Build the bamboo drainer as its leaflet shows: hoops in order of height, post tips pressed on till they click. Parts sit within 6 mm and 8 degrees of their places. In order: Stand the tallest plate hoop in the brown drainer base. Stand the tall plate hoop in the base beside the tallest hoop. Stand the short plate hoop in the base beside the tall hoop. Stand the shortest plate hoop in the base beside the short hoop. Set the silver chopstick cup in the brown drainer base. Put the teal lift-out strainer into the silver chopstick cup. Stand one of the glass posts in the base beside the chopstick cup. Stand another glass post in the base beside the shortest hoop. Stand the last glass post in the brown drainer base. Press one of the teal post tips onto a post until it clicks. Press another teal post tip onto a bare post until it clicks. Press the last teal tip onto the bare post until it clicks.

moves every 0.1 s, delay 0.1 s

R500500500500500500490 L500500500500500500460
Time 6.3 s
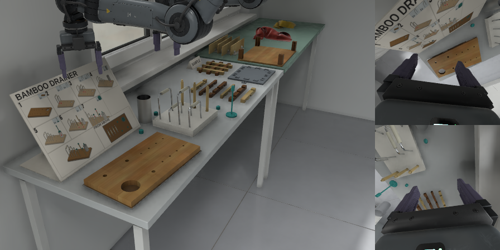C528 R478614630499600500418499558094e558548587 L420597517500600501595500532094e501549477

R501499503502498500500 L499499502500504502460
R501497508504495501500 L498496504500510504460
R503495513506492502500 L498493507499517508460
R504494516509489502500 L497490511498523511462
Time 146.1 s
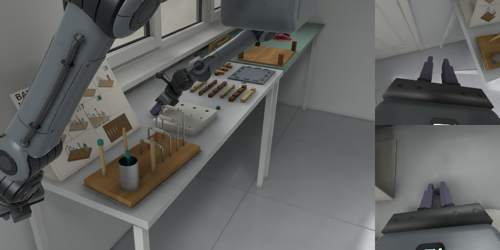C528 R464670601442576528543500590017e572579597 L409630401461577551580500560025e480514359

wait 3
R500488499
R500475496
R499466488500497500500
R498461478500493500500
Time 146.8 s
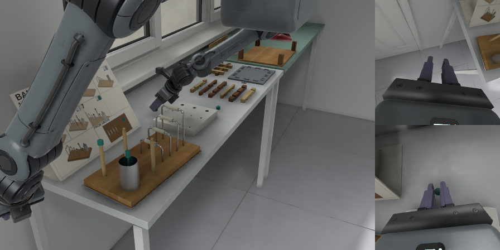C528 R464662600442576528542499591017e574578599 L409630401461577551580500560025e480514359

R498462469500491500500e510493508
R498466461500490500500
R498475454499490500500
R497483451499491500500
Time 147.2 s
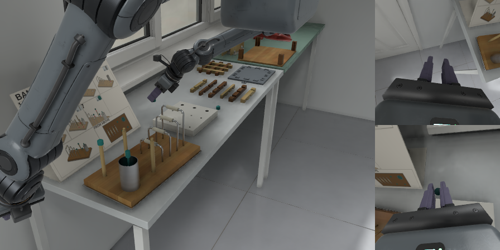C528 R464646584438576519529499596017e578574603 L409630401461577551580500560025e480514359

R497487448500491500500
R497488447500491500500
R498489448500491500500
R498489447500490500500
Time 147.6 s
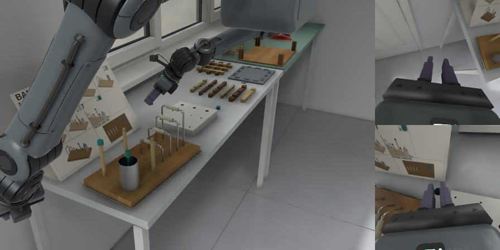C528 R463640561436576510516500599017e574577601 L409630401461577551580500560025e480514359

R498489447500490500500
R498489447500491500500e485511485
R498489448499491500500e484511483
R498489447499491500500e482510483
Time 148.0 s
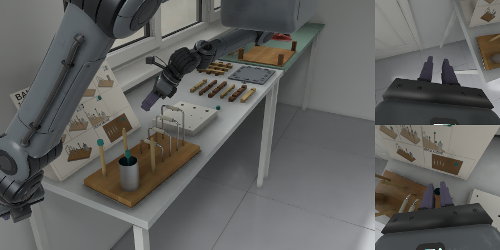C528 R462635538436576501501500600017e568581595 L409630401461577551580500560025e480514359

R498488448500491500500e479509482
R498489448500490500500e478508481
R496491451500491500500e479508480
R494493457500492500500e480508478
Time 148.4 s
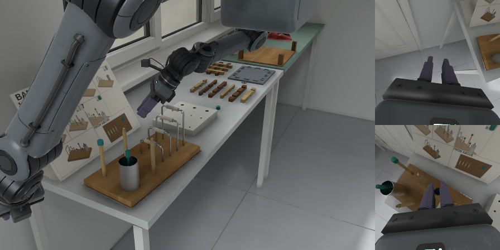C528 R462630514436576491486500599017e559585587 L409630401461577551580500560025e480514359

R489498471500495500500e484506481
R486503486
R491503495
hold
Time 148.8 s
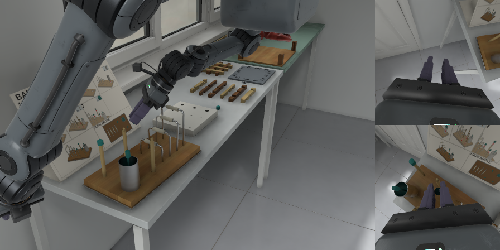C528 R457630503437576488481500598017e551588579 L409630401461577551580500560025e480514359

hold
hold
hold
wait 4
R491500499
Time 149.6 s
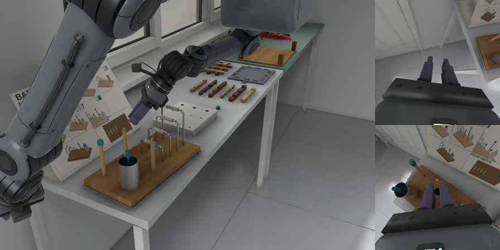C528 R457630503437576488481500598017e551588578 L409630401461577551580500560025e480514359

R482501497
R479501495
R483502496
R490504499
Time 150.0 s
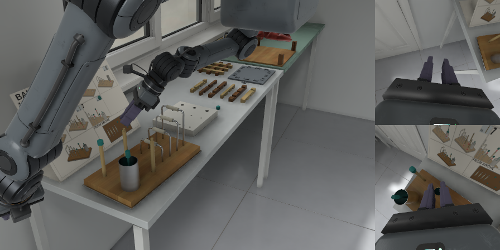C528 R450631502437577488481500598017e548588574 L409630401461577551580500560025e480514359

R496506500
R499507500
R500507500
R500504500
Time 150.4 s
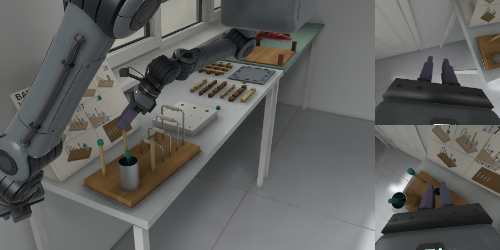C528 R448633501437576488481500598017e546588573 L409630401461577551580500560025e480514359

hold
hold
R501505501
R502507501
R503509501
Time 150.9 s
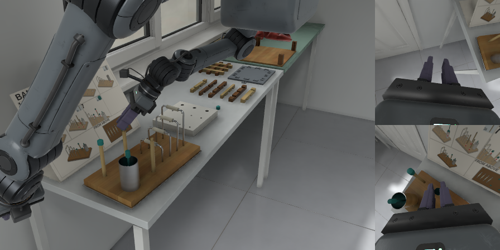C528 R448634501436576487481500598017e546588573 L409630401461577551580500560025e480514359

R503511501
hold
hold
hold
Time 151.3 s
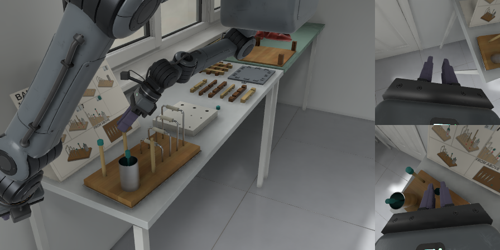C528 R448635501436576487481500598017e546588573 L409630401461577551580500560025e480514359

R501503501500500499517
R501500500
R500499500
hold
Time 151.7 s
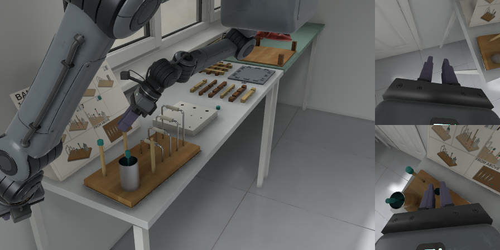C528 R448635501437576487481500598017e546588573 L409630401461577551580500560025e480514359

hold
hold
hold
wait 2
R508491501e507501503
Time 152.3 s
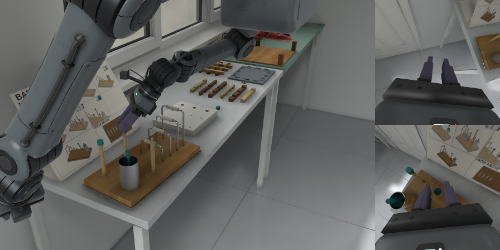C528 R448635501437576487481500598034e546588573 L409630401461577551580500560025e480514359

R516481504500500500510e512501508
R522473510500501500500e516499513
R525468516501502500500e519498516
R526465523500504500500
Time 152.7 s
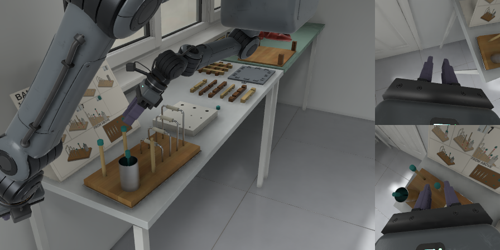C528 R454628504437576487481500598034e551588577 L409630401461577551580500560025e480514359

R526468530500505499500
R529479537500506499500
R532492540500506500500
R533505541500506500500e532478538
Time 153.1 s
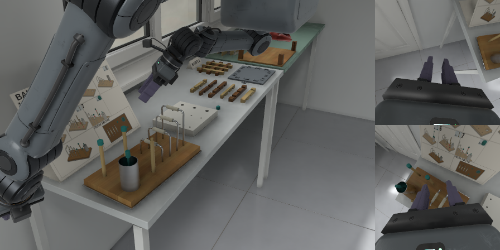C528 R466614517436577492488500599044e564587585 L409630400461577551580500560025e480514359

R533514541501506499500e530472540
R533518540500506499500e528468537
R532519540500505500500e530468532
R532519540500505500500
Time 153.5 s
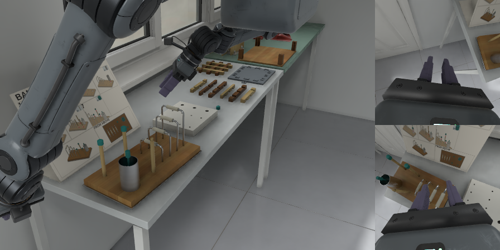C528 R481619535436577498497500600044e578575602 L409630401461577551580500560025e480514359

R533519539500505499500
R532519539500506499500
R532519539500506500500
R532519540501505500500
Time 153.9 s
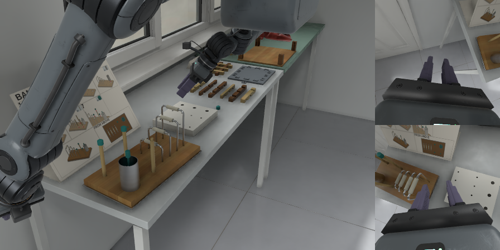C528 R495628553437578503505501600044e592561612 L409630401461577551580500560025e480514359

R533519540501505500500
R533518539500505500500
R533518539500505499500
R532518540500506499500
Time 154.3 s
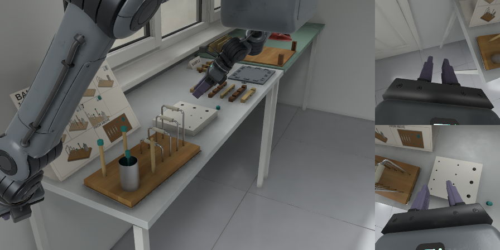C528 R509636571437577508513500599044e603548616 L409630401461577551580500560025e480514359

R532519540500506500500
R533519539500505500500
R533519539500505500500
R533519539500505499500
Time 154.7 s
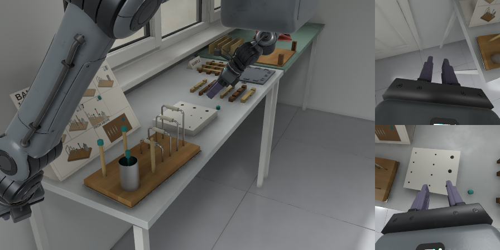C528 R524644589439578513521500598044e608538618 L409630401461577551580500560025e480514359

R531519539500505499500
R526522538500505500500
R519524533500505500500
R506522521
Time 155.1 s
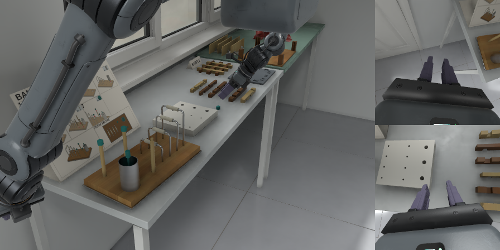C528 R537653607440578518529500596044e610534618 L409630401461577551580500560025e480514359

R495518511
R494510504
hold
hold
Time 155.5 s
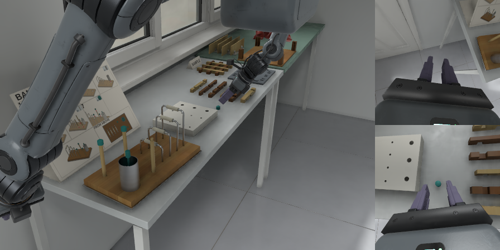C528 R537661613441578519531501595044e608539617 L409630401461577551580500560025e480514359

hold
R499500500
hold
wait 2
R496506501
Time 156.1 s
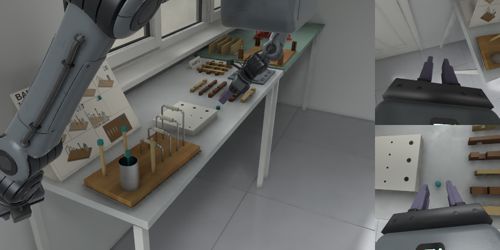C528 R537661613441578519531500595044e608539617 L409630401461577551580500560025e480514359

R492512503501501499500
R489515503
R488516504
R490514504
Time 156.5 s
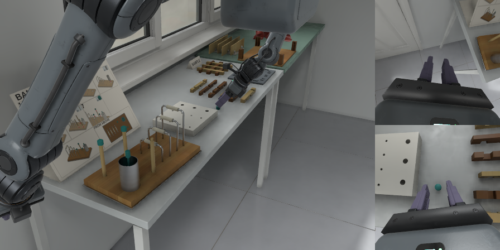C528 R533666614442579520532499595044e607544616 L409630401461577551580500560025e480514359

R493510502
R496505501
hold
hold
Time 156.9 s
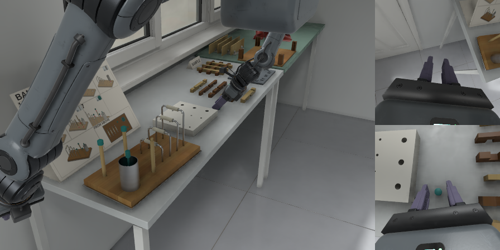C528 R531670615442579520532499595044e605548615 L409630401461577551580500560025e480514359

R500500500500500500460
R500500500500500500460
R500500500500500500460
hold
R500500500500500500467
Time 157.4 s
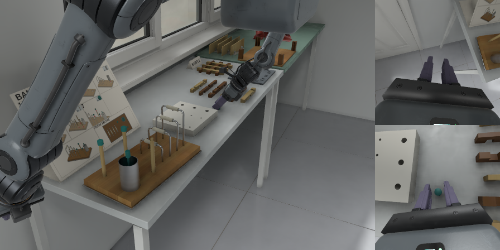C528 R531670615442579520532499595025e605548615 L409630401461577551580500560025e480514359

hold
hold
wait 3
R500488498
R498477494
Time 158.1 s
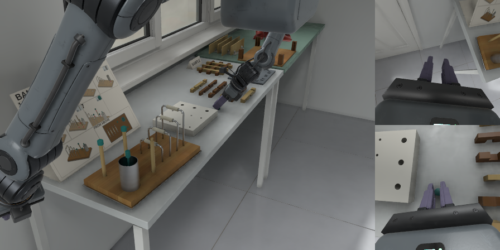C528 R531669615442579520532499595017e605548615 L409630401461577551580500560025e480514359

R494471483500498500500
R489470469500495500500
R488476458500494500500
R489482452500494500500e498502500
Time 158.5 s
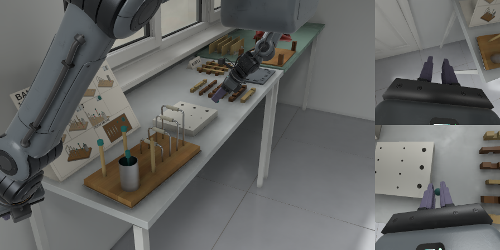C528 R528656605441579518528499596017e607541617 L409630401461577551580500560025e480514359

R490487448500494501500
R491489448500494501500
R493490448499494500500
R493489449499494500500
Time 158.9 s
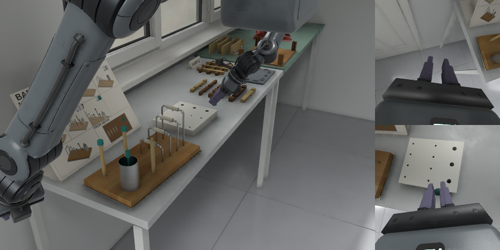C528 R524651582439579512519499598017e606545616 L409630401461577551580500560025e480514359

R491489449500494500500
R491490448500494500500
R490490448500494500500
R488489449500495500500
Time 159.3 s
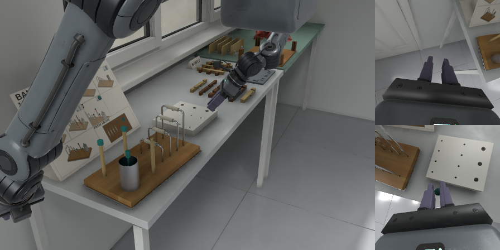C528 R520646559439579506509500600017e605555611 L409630401461577551580500560025e480514359

R484489450500495500500
R481489452500494500500e484535475
R479489453500494500500
R476488454500494500500
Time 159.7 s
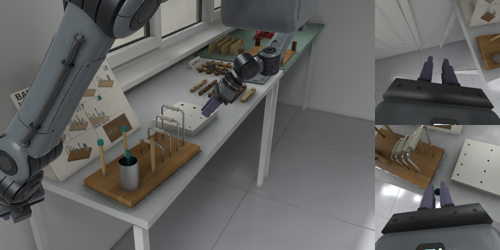C528 R513641536438579501500499600017e601571600 L409630401461577551580500560025e480514359

R475489456500494500500e463530476
R474490459500495500500e439522489
R472490461500495500500e428516491
R471490458500494500500e432512484
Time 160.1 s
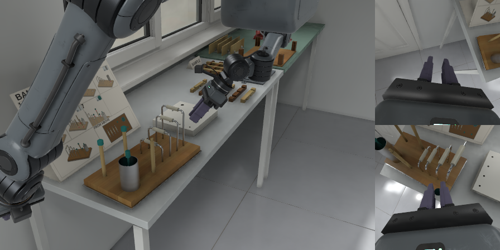C528 R502636517438579495492500600017e583584590 L409630401461577551580500560025e480514359

R472489456500494500500e438508480
R472489456500494499500e441501481
R472491460500494499500e453497484
R472493465500495500500e471499486
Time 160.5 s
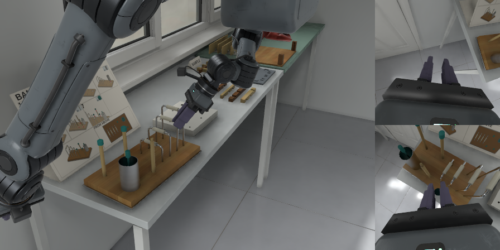C528 R489631497439579490483499598017e554587581 L409630401461577551580500560025e480514359

R477497476499497500500e490502488
R482502487e503505492
R489504495e506504496
hold
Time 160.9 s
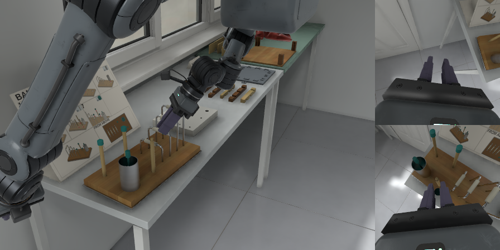C528 R480631488440579488479499598017e546587575 L409630401461577551580500560025e480514359

hold
hold
hold
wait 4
R491499498e500501497
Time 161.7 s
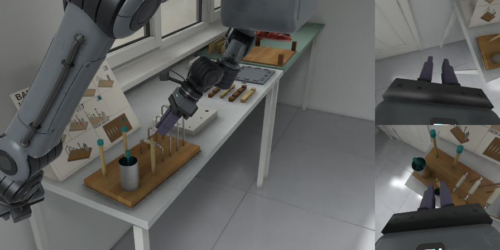C528 R479631488440579487479500598017e547588575 L409630401461577551580500560025e480514359

R482499497e499502494
R480499496
R484500497
R491503498
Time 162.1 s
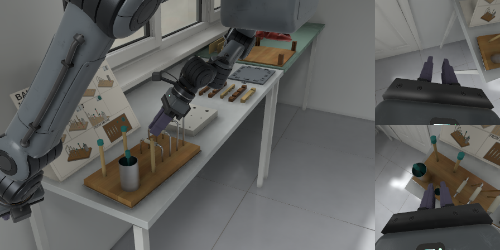C528 R473631487440579488479499598017e547589573 L409630401461577551580500560025e480514359

R496506499
R498507500
R500507500
hold
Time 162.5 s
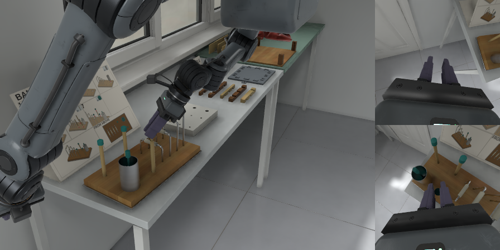C528 R471633486440579487479500598017e548590571 L409630401461577551580500560025e480514359

R501502500
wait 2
R501505500
R501507500
R502509501
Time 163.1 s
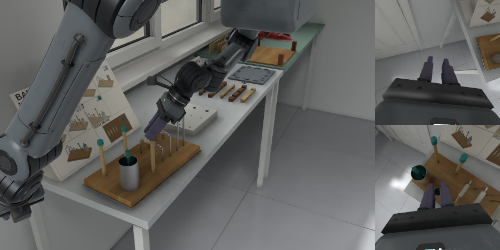C528 R471634486439578487479500598017e548590571 L409630401461577551580500560025e480514359

R503510502
R503510502
hold
hold
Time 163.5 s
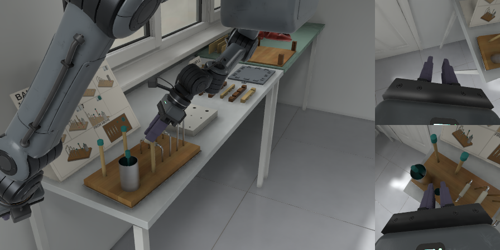C528 R471636486439578487479500598017e548590571 L409630401461577551580500560025e480514359

R501503501501500499517
R500500501
R499500500
hold
hold
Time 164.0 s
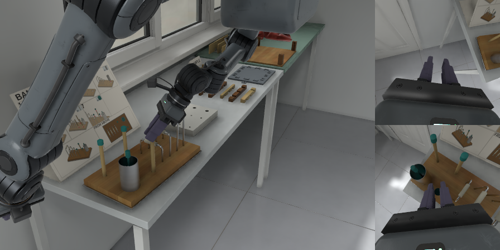C528 R471636486439579487479500598019e548590570 L409630401461577551580500560025e480514359

R500499500
hold
hold
hold
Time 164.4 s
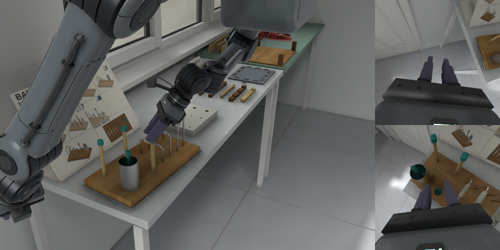C528 R471635486440579487479499598034e548590570 L409630401461577551580500560025e480514359

hold
R506492501
R513484503
R521480505
R528480505500500501536
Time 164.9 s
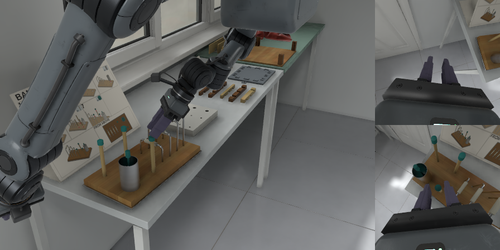C528 R475631487439579487479500598034e547588573 L409630401461577551580500560025e480514359

R533486506
R534494507500500501500e450466512
R529498506500500501500e449466501
R520499505500500501500e456469493
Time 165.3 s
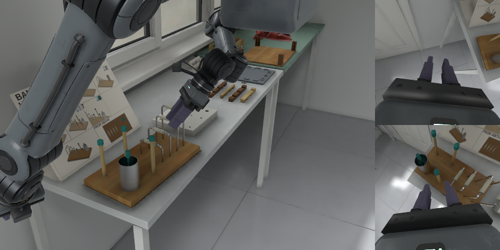C528 R489625490438577487479500598043e530577581 L409630401461577551580500560025e480514359

R510500503e474481492
R504500501e491494496
hold
R500500500
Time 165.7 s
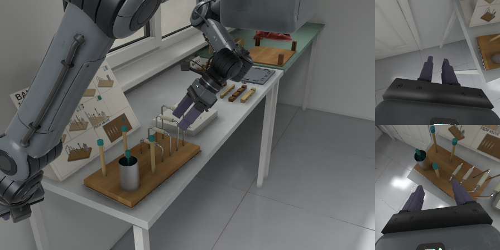C528 R493625491437577486479500598070e518568579 L409630401461577551580500560025e480514359

hold
hold
hold
hold
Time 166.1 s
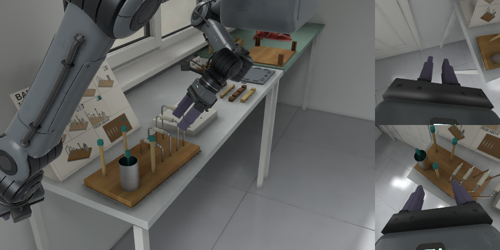C528 R493625491437577487479500598070e518568579 L409630401461577551580500560025e480514359

hold
hold
hold
hold
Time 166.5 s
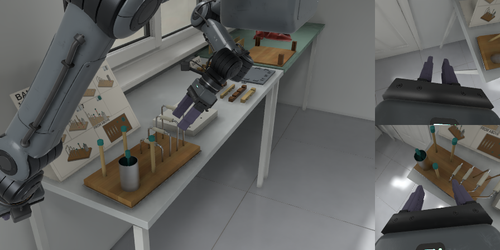C528 R493625491437577487479500598070e518568579 L409630401461577551580500560025e480514359

done
